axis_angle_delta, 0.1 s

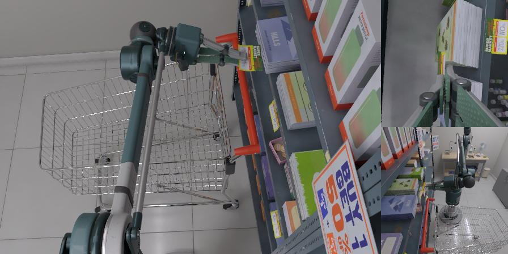R 260 -712 1370, -79 -56 -25, 14 24 -96, 0. Camera -153 -134 2381, 33 -27 -91, -73 -68 -6

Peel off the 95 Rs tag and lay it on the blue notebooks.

position: 1.6 -4.7 2.0; rotation: 0.60 -0.68 0.43 5.9
